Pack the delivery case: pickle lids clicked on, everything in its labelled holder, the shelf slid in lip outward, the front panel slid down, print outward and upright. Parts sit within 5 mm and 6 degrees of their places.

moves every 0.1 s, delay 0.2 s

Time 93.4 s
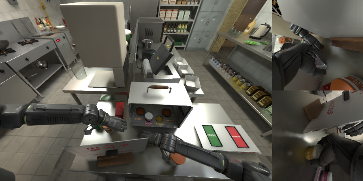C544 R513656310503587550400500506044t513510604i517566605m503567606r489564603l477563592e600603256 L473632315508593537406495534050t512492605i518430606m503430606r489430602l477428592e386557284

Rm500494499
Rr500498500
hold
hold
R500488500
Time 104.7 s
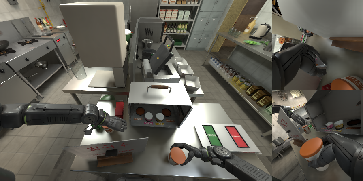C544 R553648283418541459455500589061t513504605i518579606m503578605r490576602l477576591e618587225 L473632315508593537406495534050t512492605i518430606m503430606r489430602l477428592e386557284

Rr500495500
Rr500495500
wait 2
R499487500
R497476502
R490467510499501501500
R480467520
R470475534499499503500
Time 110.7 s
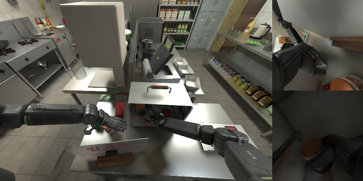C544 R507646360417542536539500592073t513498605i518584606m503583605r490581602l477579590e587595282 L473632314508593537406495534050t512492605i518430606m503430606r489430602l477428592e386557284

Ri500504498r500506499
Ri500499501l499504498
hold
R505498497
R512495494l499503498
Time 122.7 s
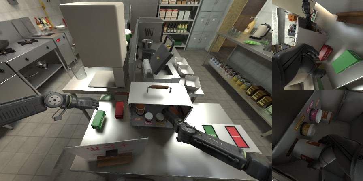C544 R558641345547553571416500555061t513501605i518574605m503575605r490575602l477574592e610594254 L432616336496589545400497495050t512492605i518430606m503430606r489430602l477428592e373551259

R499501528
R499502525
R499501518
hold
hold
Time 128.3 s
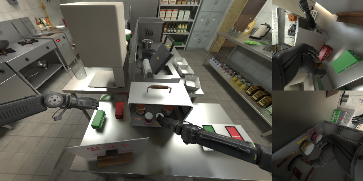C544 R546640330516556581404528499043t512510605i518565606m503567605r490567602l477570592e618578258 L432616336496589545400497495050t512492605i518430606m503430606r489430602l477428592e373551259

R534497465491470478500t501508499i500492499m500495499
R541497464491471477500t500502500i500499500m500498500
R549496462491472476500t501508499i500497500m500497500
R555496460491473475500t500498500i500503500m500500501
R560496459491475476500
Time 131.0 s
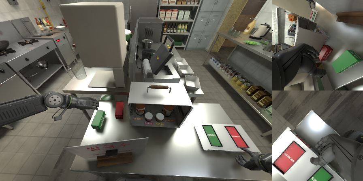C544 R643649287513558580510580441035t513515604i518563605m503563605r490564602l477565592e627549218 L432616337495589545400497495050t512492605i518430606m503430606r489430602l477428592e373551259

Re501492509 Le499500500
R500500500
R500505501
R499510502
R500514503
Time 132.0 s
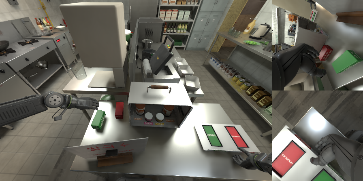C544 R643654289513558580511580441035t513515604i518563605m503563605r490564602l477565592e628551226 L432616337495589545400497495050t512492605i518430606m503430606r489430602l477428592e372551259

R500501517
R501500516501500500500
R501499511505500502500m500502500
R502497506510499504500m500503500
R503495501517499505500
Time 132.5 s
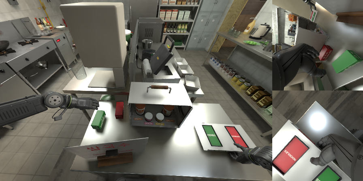C544 R643655295513558580511580441034t513515604i518563605m503561605r490564602l477565592e628553230 L432616337496589545400497495050t512492605i518430606m503430606r489430602l477428592e373551259

R504492499521499506500m500503501
R503492497521498507500i500498500m500502501
R500493495517498508500m500500501
R497496495514497508500t500503500i500499500m500496500r500497500l500501500
R494499496512497508500t500505500i499500500m500494499r500495500e498509487
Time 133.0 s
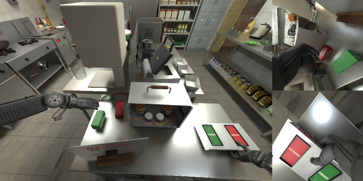C544 R645652297509538592505592461037t513515604i518565605m503565606r490564602l477565592e628553225 L431616337495589545400497495050t512492605i518430606m503430606r489430602l477428592e372551259

R496499498511498505500i500501500m500498499r499500500e500505498
R500498500508500502500t500504500r500501500e501500505
Rt500503500l500501500
Rt500503500m500499500
Rt500503500m500499500
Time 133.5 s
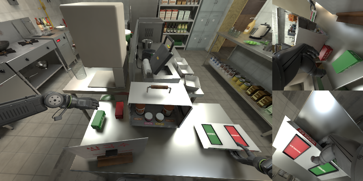C544 R644651296504525597498597475032t513520604i518565605m503564605r489564602l477566592e627554222 L431616337495589545400497495050t512492605i518430606m503430606r489430602l477428592e372551259

Rt500503500l500501500
Rt499503500
hold
Rt500502500l500501500
Rt500502500
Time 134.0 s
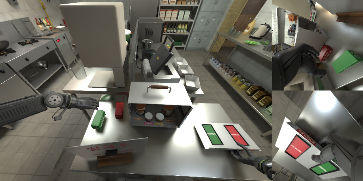C544 R644651296504524597499597476027t513526604i518566605m503565606r490565603l477568592e627554222 L431616337495589545400497495050t512492605i518430606m503430606r489430602l477428592e372551259

Rt500502500
Rt500502500l500501500
Rt500502500
Rt500502500
Rt500502500l500501500
Rt500502500
Rt500502500
Rt500502500l500501500
Rt500502500
Rt500502500
Rt500502500l500501500
Rt500502500
Rt500502500
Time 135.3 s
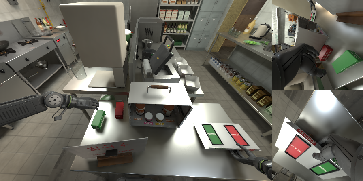C544 R644651296504524597499597476020t513532604i518566605m503565606r490565603l477571592e627554222 L431616337495589545400497495050t512492605i518430606m503430606r489430602l477428592e372551259

Rt500502500
Rt499502500
Rt499503500l500501500
Rt500501499i500499500
Rt502512494i500492499m500494498r500498499l501500500
Rt504525485i499483497m500490497r500495499l500499500
Rt506535474i499476493m500486495r500493499l500498500
Rt505526480
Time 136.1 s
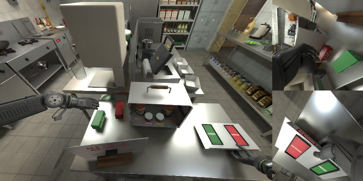C544 R644651296504524597499597476009t514541601i518563605m503563605r490564602l477573592e627554222 L431616337495589545400497495050t512492605i518430606m503430606r489430602l477428592e372551259

Rt503518487i500478493m501487496r500493499l500498500
Rt503514491r500492498
Ri500478493m501487496l500498500
Ri499478492r501492498
R498497499t502516488
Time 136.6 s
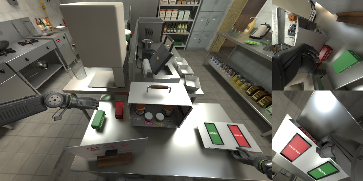C544 R644651296505525597499597475000t515551596i518559605m504559604r489560602l477570592e627554222 L431616337495589545400497495050t512492605i518430606m503430606r489430602l477428592e372551259

hold
Rt502517488m500488495l500499500
hold
Rt501516489l500499500
hold
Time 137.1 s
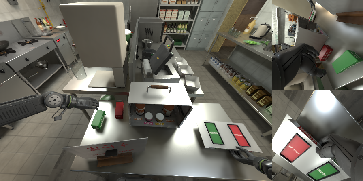C544 R644651296504525597499597475000t515551597i518559605m504559604r490559602l477568592e627554222 L431616337495589545400497495050t512492605i518430606m503430606r489430602l477428592e372551259

hold
R499492494503500500500
R499487489506499500500t501515490l500499500
R499482485508499500500
R498481485509498500500
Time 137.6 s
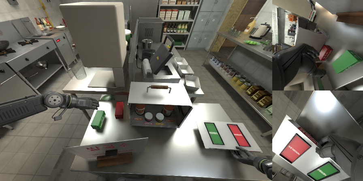C544 R644650295504524597499597476000t515551597i518558605m504559604r490559602l477567592e627554219 L431616337495589545400497495050t512492605i518430606m503430606r489430602l477428592e372551259

R498480484509498500500
R498480484508498500500t501514491r500493498l500499500
R499480485508499500500
R499482486508499500500
R499487490506499500500
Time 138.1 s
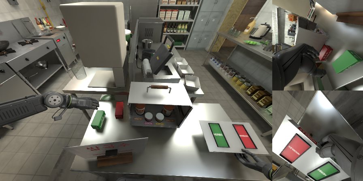C544 R643643290502514599499599486000t515551597i518558605m504559604r490559602l477566592e625550211 L431616337495589545400497495050t512492605i518430606m503430606r489430602l477428592e372551259

Rt501514492l500498500
hold
hold
hold
Ri499478491m500487495r501492498l500498500
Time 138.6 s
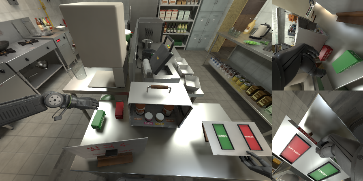C544 R643639287501509600500600491000t515550598i518558605m504558604r490559602l477564592e624549208 L431616337495589545400497495050t512492605i518430606m503430606r489430602l477428592e372551259

hold
hold
R499499499502500500500t500516490l500498500
hold
hold
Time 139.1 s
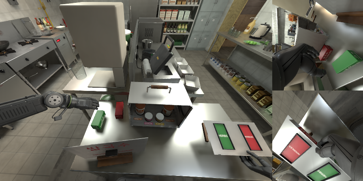C544 R643639287501509600500600491000t514550598i517558604m503557604r490557602l477562592e624549208 L431616337495589545400497495050t512492605i518430606m503430606r489430602l477428592e372551259

Rl500498500
hold
hold
L490491503501498500500
L481482507503495500500
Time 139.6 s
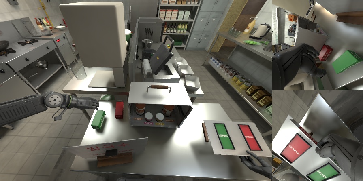C544 R643639287501508600500600492000t514550599i517558604m503557604r490557602l477560592e624549208 L431616337495589545400497495050t512492605i518430606m503430606r489430602l477428592e372551259

L476478509503494500500
L477479508503494500500
Rt501516489r500493497l500498500 L484485505
L490492502
hold
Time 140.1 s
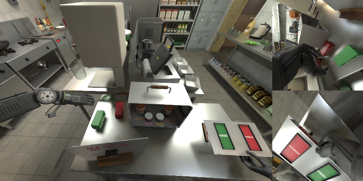C544 R643639287501508600500600492000t514550599i517558604m503557604r490557602l477560592e624549208 L424609340492588547401498489050t512492605i518430606m503430606r489430602l477428592e371550255

Rl500497499
L499499499
hold
hold
hold
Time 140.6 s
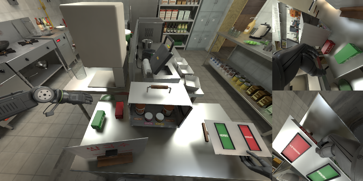C544 R643639287501508600500600492000t514550598i517558604m503557604r490556601l477558591e624549208 L423608340492588548401497488050t512492605i518430606m503430606r489430602l477428592e371550255

L499500499
L498500499
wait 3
B499500499
B493502493
B481506481
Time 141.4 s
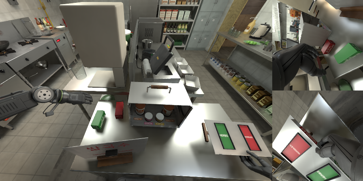C544 R643639287501508600500600492000t514550598i517558604m503557604r490556601l477558591e624549208 L423608340492588548401497488050t512492605i518430606m503430606r489430602l477428592e371550254

B468511468
B457515457
B449518450
B444520446
B444520445
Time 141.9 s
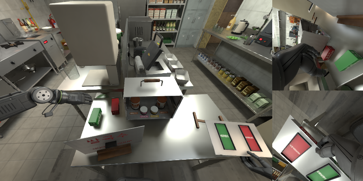C544 R643639286501508600500600492000t514550598i517558604m503557604r490556601l477558591e624549207 L423608339492587548401497488050t512492605i518430606m503430606r489430602l477428592e370550253

B447519447
B453516453
B462513462
B474509474
B488504487
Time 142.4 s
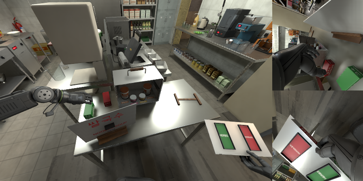C544 R643639287501508600500600492000t514550598i517558604m503557604r490556601l477558591e625550210 L423608341492587548401498488050t512492605i518430606m503430606r489430602l477428592e371551256

hold
hold
hold
hold
hold
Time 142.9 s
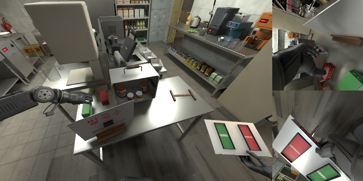C544 R643639287501508600500600492000t514550598i517558604m503557604r490556601l477558591e624549207 L423608340492588547401497488050t512492605i518430606m503430606r489430602l477428592e371550254

hold
hold
hold
Rt500516489i500477491m501489496l501498500
hold
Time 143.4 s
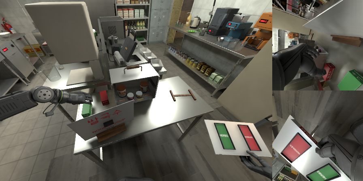C544 R643639287501508600500600492000t514550598i517558604m503557604r490556601l477558591e624549208 L423608340492588548401497488050t512492605i518430606m503430606r489430602l477428592e371550255

hold
R495496512500498500500
R490493526499496500500
R482489540498494500500
R476485546497493500500
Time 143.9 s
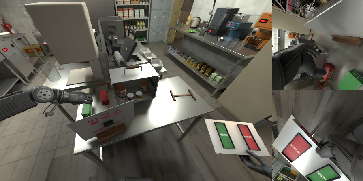C544 R642638290500509600500600491000t514550598i514558604m503557604r490556601l477557591e625549210 L423608340492588548401497488050t512492605i518430606m503430606r489430602l477428592e371550255

R469483546497493500500i503476490l500499500
R463481543497494499500
R458480539498495499500i500478491
R455480536498496499500t500519488i493484494r500495498e503507511
R453481533498496499500e502507515
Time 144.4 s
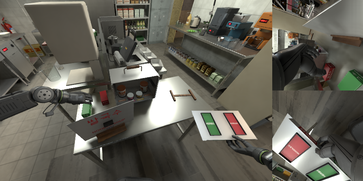C544 R630633308491515599502599486000t513547599i525555604m504556604r490557601l477559592e627549217 L423608340492588548401497488050t512492605i518430606m503430606r489430602l477428592e371550254

R451483532498497499500i496482493e502508520
R450485531498497499500t503519488i496480492l501498500
R449487531498496498500
R449488531498496498500
R449490531498495499500
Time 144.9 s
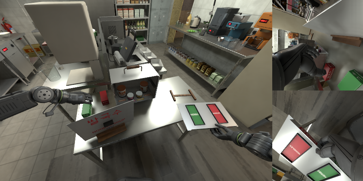C544 R610627321487519597505598481000t512548599i519557604m504556604r489557601l477558592e628552225 L423608340492588548401497488050t512492605i518430606m503430606r489430602l477428592e371550254

R449491531498495499500i499478492
R448492531498495499500
R448493530497495499500
R447494528497494499500i496480492
R447495527497494499500
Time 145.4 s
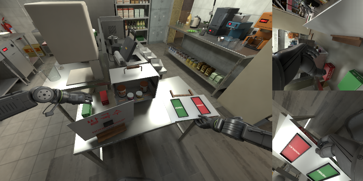C544 R590625334481524595509597477000t513548599i522557605m504556604r489557601l477559592e627553243 L423608340492588548401497488050t512492605i518430606m503430606r489430602l477428592e371550254

R446495525498494499500e483499555
R445495523498494499500e480498554
R444495520498493498500e477499552
R443496516497493498500t503519487i497479491r501495499
R442496513497493498500
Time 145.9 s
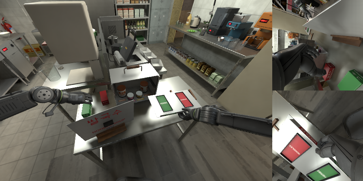C544 R568623344474529592513596474000t513548599i520557605m504556604r489557601l477559592e621553265 L423608340492588548401497488050t512492605i518430606m503430606r489430602l477428592e371550254

R441496508498493499500
R440495503498493499500
R440495496498494499500
R441494491498494499500
R443493485498495499500
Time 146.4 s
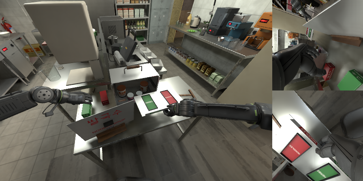C544 R544622347467534588519594471000t513548599i520557605m504556604r490557601l477558592e610554282 L423608340492588548401497488050t512492605i518430606m503430606r489430602l477428592e371550254

R446493481498495499500
R455494485
R466496491500497500500t504519488i497478491l501498499
R480497497
hold
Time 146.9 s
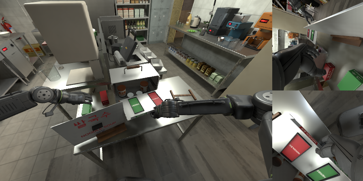C544 R524621342463537585522592469000t513548599i519557605m504556604r490556601l477558592e598555293 L423608340492588548401498488050t512492605i518430606m503430606r489430602l477428592e372550254

R497498499
hold
hold
hold
hold
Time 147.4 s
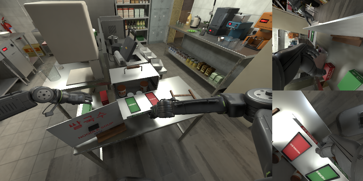C544 R521620342462537585523592469000t514549599i515557604m504556604r490556601l478557591e596555294 L423608340492588548401498488050t512492605i518430606m503430606r489430602l477428592e372550254

hold
R502499499
Rt504519487i502477490m500490496r500495498l499499500
hold
hold
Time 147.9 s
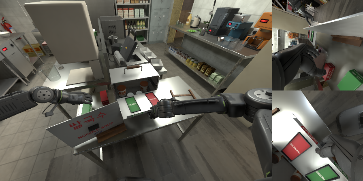C544 R521621342462537585523592469000t514549599i516557604m504556604r490556601l478557591e596555294 L423608340492588548401498488050t512492605i518430606m503430606r489430602l477428592e372550254

hold
hold
R501499498502498499500
R501499497503496498500
R502499497504495497500
R502499498504495498500
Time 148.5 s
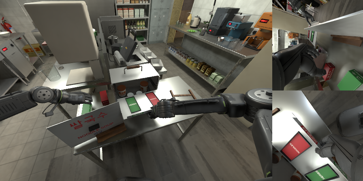C544 R521621342461537584524592471000t514549599i518557605m503556604r490556601l477557591e596555294 L423608340492588548401498488050t512492605i518430606m503430606r489430602l477428592e372550254

hold
hold
hold
R500498498501500500500t502519487
hold
